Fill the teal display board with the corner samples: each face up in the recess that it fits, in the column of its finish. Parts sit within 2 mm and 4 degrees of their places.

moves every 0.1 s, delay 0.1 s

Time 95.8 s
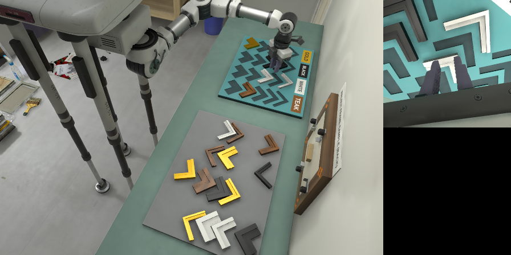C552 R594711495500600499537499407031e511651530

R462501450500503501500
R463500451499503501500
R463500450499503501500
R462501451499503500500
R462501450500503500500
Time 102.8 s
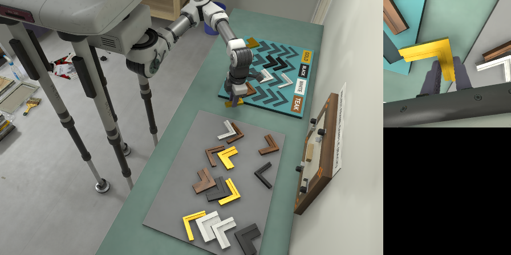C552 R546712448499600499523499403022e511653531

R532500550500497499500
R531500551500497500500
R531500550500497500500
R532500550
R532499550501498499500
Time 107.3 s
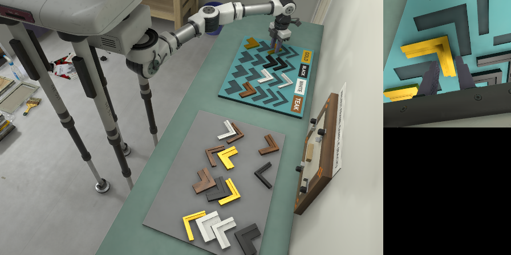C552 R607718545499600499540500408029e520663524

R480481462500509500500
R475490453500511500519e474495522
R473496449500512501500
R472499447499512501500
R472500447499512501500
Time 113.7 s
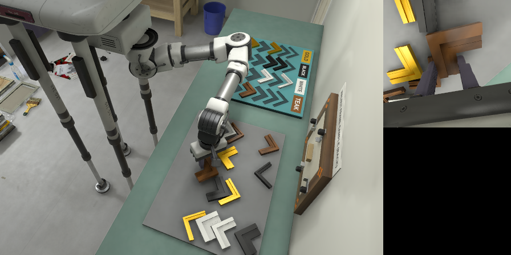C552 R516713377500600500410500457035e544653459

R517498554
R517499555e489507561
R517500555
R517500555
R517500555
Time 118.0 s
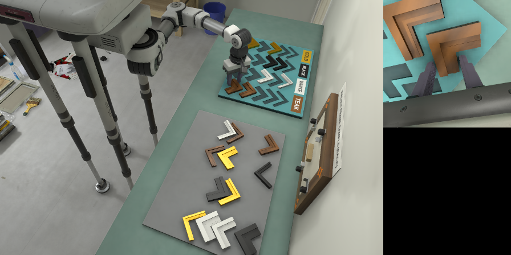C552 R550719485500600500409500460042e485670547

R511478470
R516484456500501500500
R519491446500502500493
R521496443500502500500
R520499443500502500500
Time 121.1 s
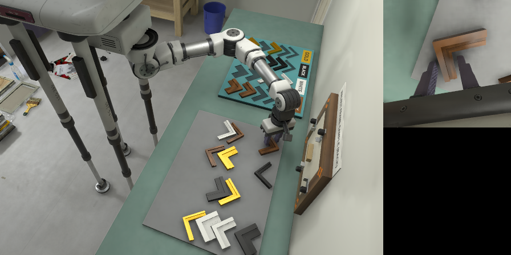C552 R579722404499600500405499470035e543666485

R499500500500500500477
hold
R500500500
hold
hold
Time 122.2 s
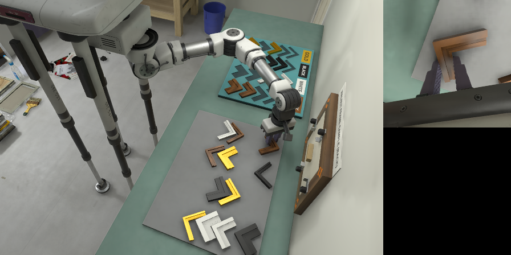C552 R579721404499600500405499470022e543665485

R500477521500499500500
R501482537500498500500
R501489550500498500500
R501496558500498500500
R500498559500498501500
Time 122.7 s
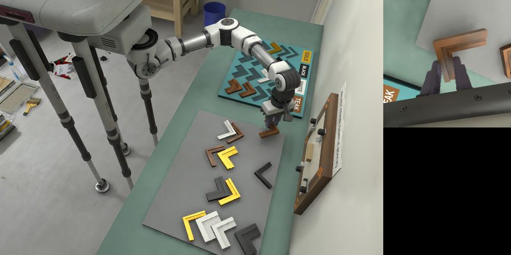C552 R579712420500600500405500467022e538661496

R500500559500497501500
R500500559500497500500e474506540
R501501559500497500500
R501501558
R501502556501498500500
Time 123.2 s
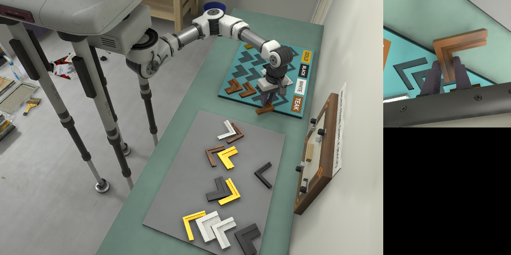C552 R580712450500600499407499463022e526663518

R500503552501497500500
R500505544
R500507535500498500500
R500510522
R500510511
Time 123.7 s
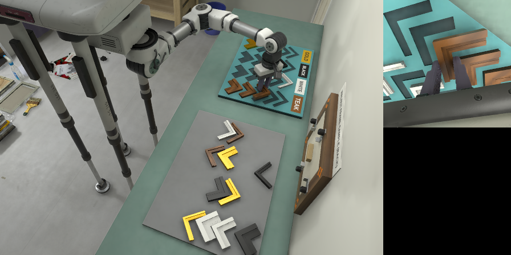C552 R580715472500600499408500460022e514664530

R500507503
hold
hold
hold
R501504500
R501508500500500501500
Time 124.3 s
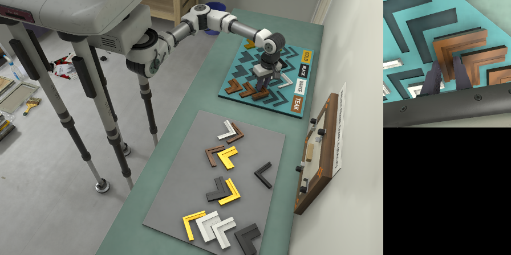C552 R580717473500600499409500460022e512665532

R500509500
R500507500
R500506500
R500505500
hold
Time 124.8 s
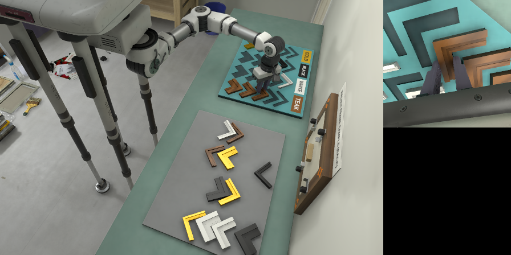C552 R580721473499600499409499460022e512667532

hold
R500502500500500500510
R500502500500500500507
hold
hold
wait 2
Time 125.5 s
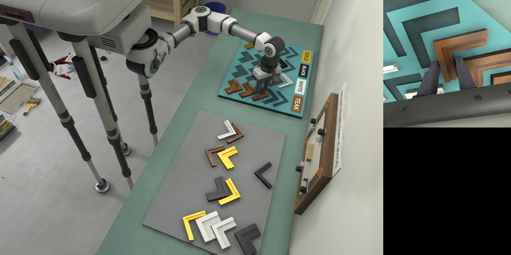C552 R580721473500600499409499460029e512667532

R499497500
R499491500
R498484496
R495478488
R489478475
R482483462500499500500
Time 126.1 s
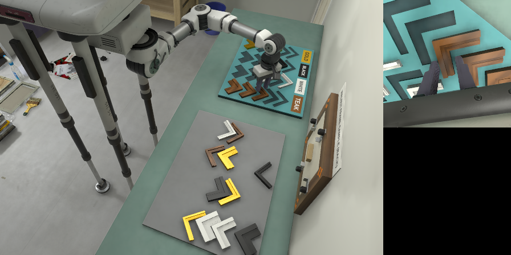C552 R579716472499600499409499460029e513665531

R477490453500499500512
R475496449
R474498448500499500500e520498480
R474499448e522501477
R474500448e523500474
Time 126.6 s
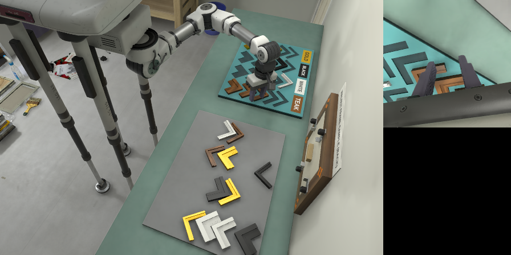C552 R568711449500600500409500458041e520661524

R475500448e523496472
R475500448500499500500
R475500448
R475501448499499500500
R475500448
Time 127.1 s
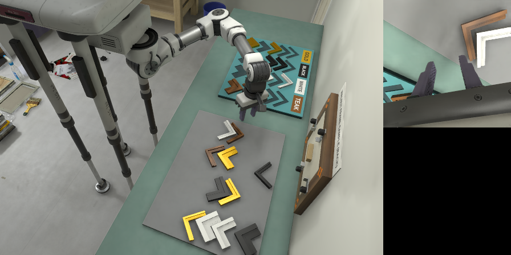C552 R555710423500600500410500457041e532659509

R474500449500499500500
R474500449
R475502450
R477502452499499500500
R480503458
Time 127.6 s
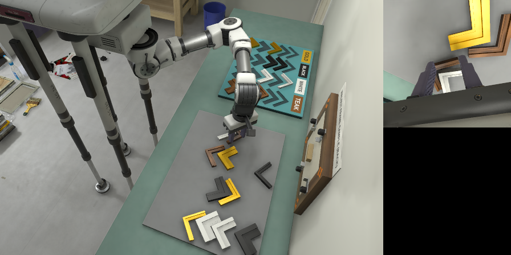C552 R542711398500600500410500456041e541656487

R483504465
R487506474e505505473
R491505482
R495504489
hold
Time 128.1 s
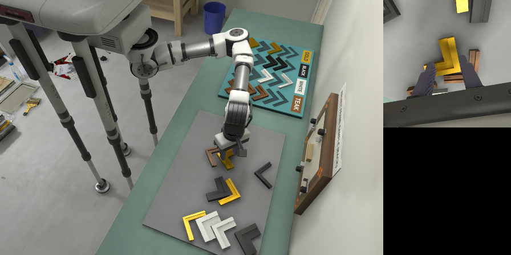C552 R535713382500600500411500455041e545656471

R500500499500499500500
hold
hold
R500505501
R500511501500499500500
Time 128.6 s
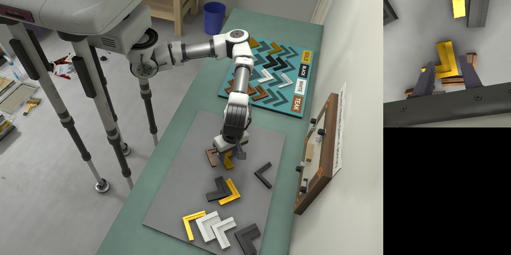C552 R534713380500600500411500455041e545657469

R501516501
R501517500
R500515500
R499512500
hold
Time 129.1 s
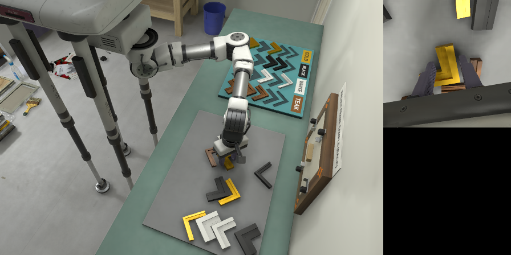C552 R534720381500600500411500454041e545660469

R500502500
hold
R500500500500500500477
hold
hold
hold
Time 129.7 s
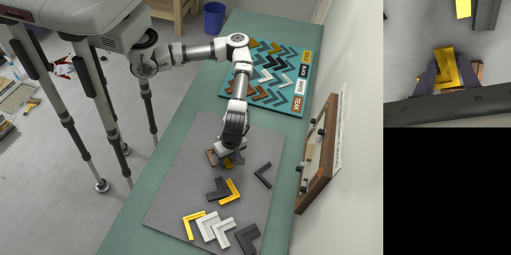C552 R534722381500600500411500454031e545660469

hold
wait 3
R500493500
R501486501
R504480509500498500500
R507479519500495500500
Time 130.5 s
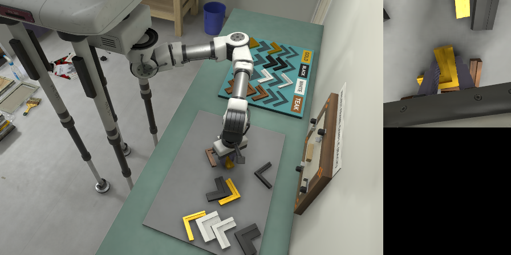C552 R534720381500600500411500454028e545659470

R510483530500489500500
R513490538500484500500
R515496542500480500500
R515498543500479500500e487500543
R514499543501479501500e486501540
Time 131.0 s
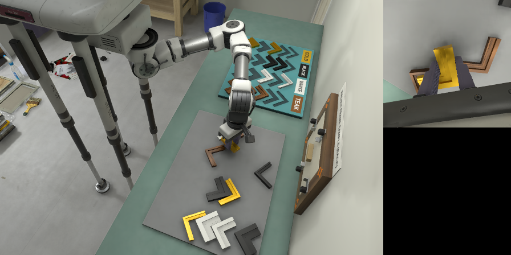C552 R540712396500600499423500437028e541655485

R515500542501479501500e484501540
R515500542500479500500e482499537
R515500542500479500500e480499537
R515499543501479500500e479499536
R515500543501479500500
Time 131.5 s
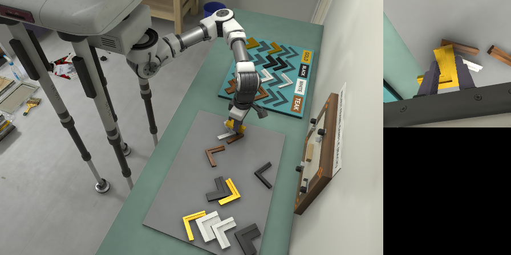C552 R546712415500600499448499415028e533655506

R515500542501479500500
R515500542500479500500
R515500542500479500500
R515500543500479500500
R514500543501479500500
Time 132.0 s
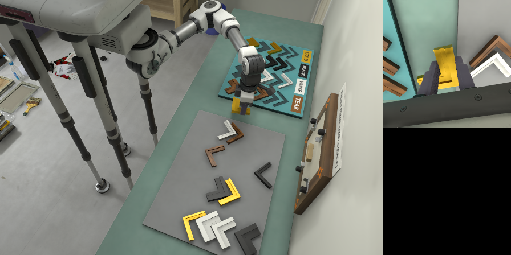C552 R554712438499600499486499401028e521655521

R514500542501479500500
R515500542501479500500
R515500543500479500500
R515500543500479500500e479502516
R515500543500479500500e481503514
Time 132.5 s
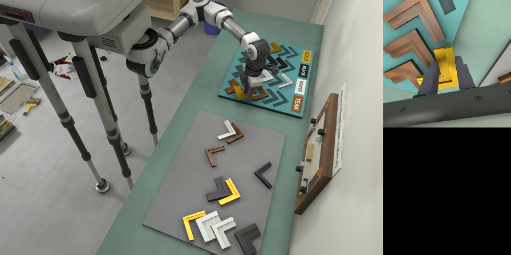C552 R561712457499600500519500402028e510654532

R515500542501479500500e483502512
R514500542501479500500
R514500542501479499500
R515499542500479499500
R515499542500480500500
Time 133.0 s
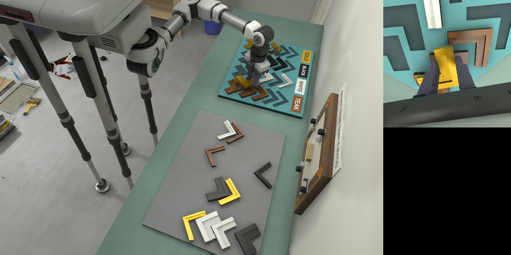C552 R569712481499600500556500417028e501655538

R515500542500480500500
R515500543501479500500
R515500542500479500500
R514499542500479500500
R514500542500479500500
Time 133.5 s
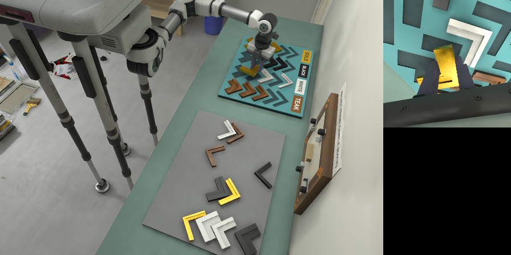C552 R576712500499600500580501440028e496655540

R515499543501479499500
R515499542501479499500
R515499542501479500500
R515499542500479500500
R515500542500479500500
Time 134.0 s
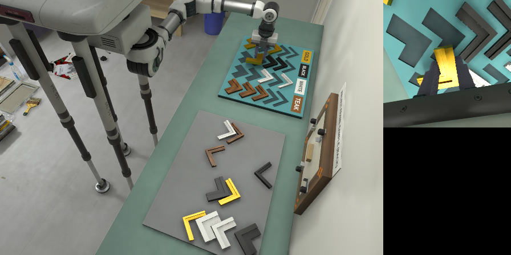C552 R584712523499600499597501476028e496655540

R514500542500479499500
R514500542501479499500
R515500542501479499500
R515502541501479500500
R515504541500480500500
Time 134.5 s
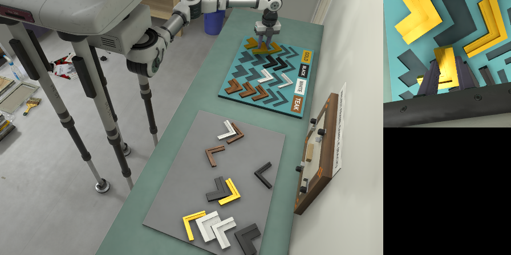C552 R591712544500600499599501513028e502656537

R513506537500482500500
R510509530501485500500
R507511519501491500500
R504511509
R501508502
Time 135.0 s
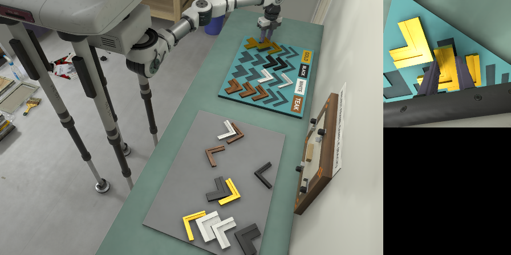C552 R597716560499600499592501540028e513660530

hold
R500500500
hold
hold
R500504500
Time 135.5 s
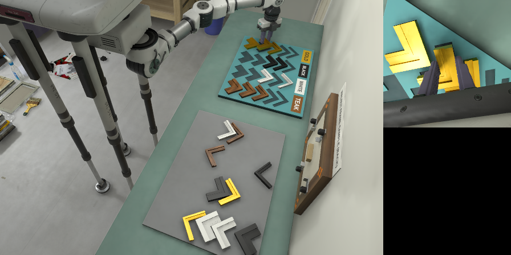C552 R597718561499600499592501540028e514661530

R500507500
R500509500499499500500
R500507500
R500506500
R500505500
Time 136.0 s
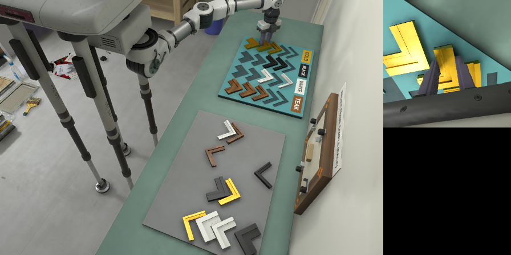C552 R597721561499600498591502541028e514662530

R500504500
hold
hold
R500501500500500500510
R500501500500500500507
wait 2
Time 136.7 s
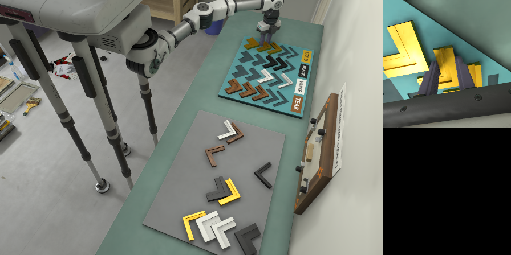C552 R597722561499600498591501541028e514663530

hold
hold
R500497500
R500491499
R498482495500502500500
R494476486500503500500
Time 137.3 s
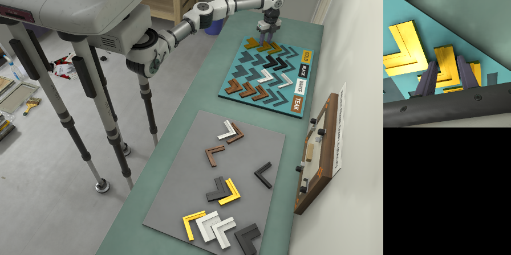C552 R597720561499600498591501541035e513662530

R488476474500507500500
R482482459500511500500e469489520
R478490450500514500495
R476496445499515500500
R476499444499515501500
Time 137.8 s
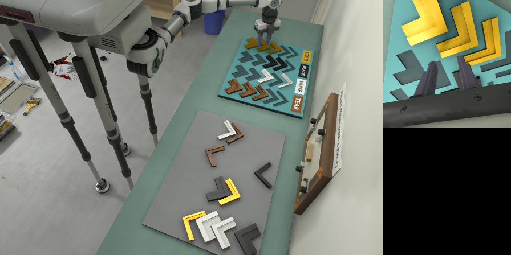C552 R590711544500600499597500525035e502656538

R476500444499515501500
R476501444499515501500
R476501444499516500500
R477501444499516500500
R477500443500516500500
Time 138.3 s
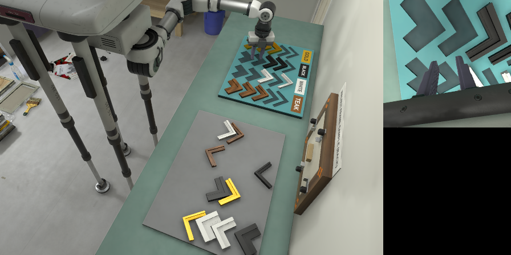C552 R577711516500600499600500499030e492653542

R476501444500515501500
R476501444499515501500
R477500444499515501500e508501497
R477500444499516500500
R476501444500516500500
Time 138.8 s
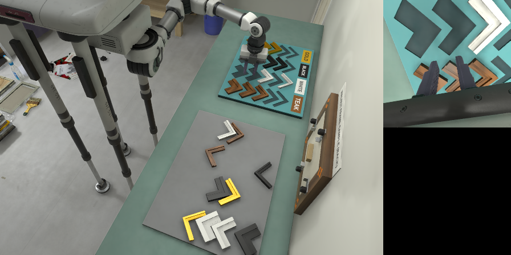C552 R566710488499600500596501473030e493652541

R476501445500515500500
R477500444500515500500
R477500445499515500500
R476500445499515501500
R476500445499515501500e531500478
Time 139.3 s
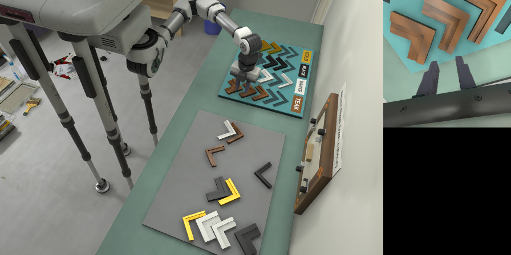C552 R554711461500600500585500448030e502650536

R476500444500515500500e534500474
R476500444500515500500
R476500444500516500500
R476500445499516500500
R477500445499515500500
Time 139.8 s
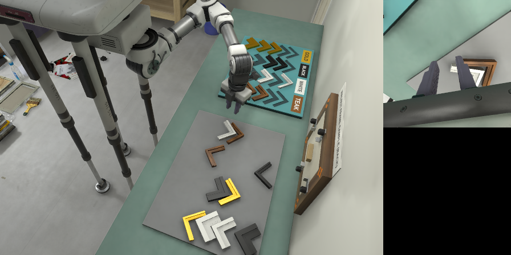C552 R541711433500600500568501427030e519648522

R477500445499515500500
R477501446500515500500
R477502448500515500500e528501449
R480503453499515500500
R483505461499515500500
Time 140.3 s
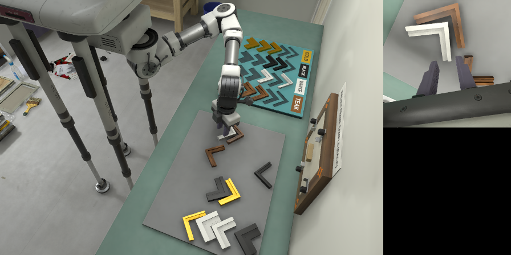C552 R530711406500600500547500412030e535646498

R487505471499513500500
R491505480500510500500
R495503488500506500500
R498502495
hold
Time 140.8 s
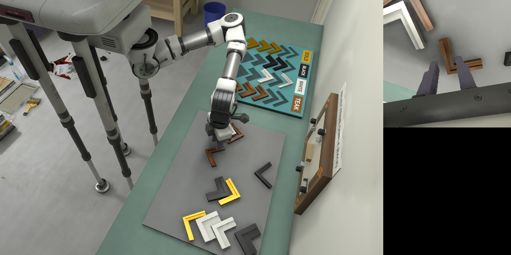C552 R525713395500600500531500405030e541648483

hold
hold
R501505501
R501511501
R501516501
R500517500
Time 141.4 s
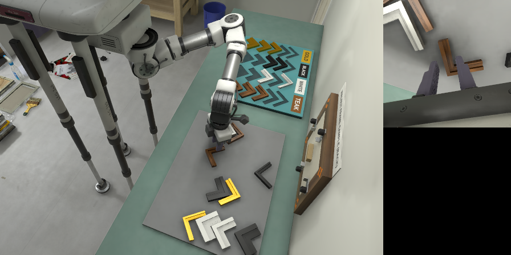C552 R525715395500600500531500405030e541649483

R500515500
R500511500
R500506500
hold
hold
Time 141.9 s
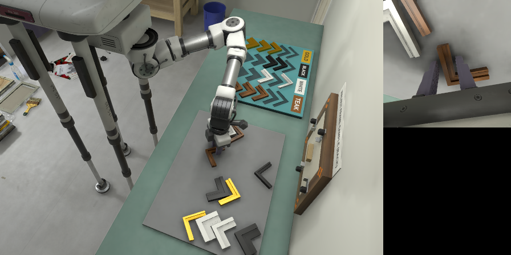C552 R525722395499600500531500405030e542652482

R500500500500501500479
hold
hold
hold
hold
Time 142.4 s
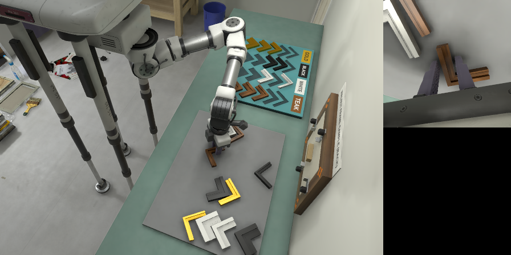C552 R525722395500600500530500405020e542652482

hold
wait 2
R500494500
R500488500
R501483502500501500500
R503483504500503500500
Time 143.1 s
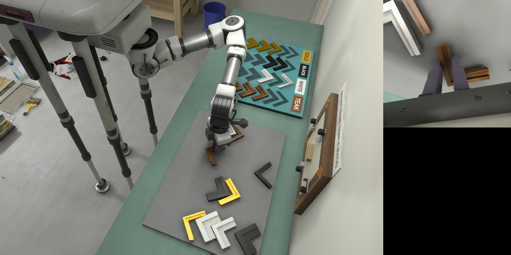C552 R525720395500600500530500405017e541651482

R508486508500508500500
R512490512500514500500
R514494514500519500500e496507517
R514496515500520500500
R514498515500521500500
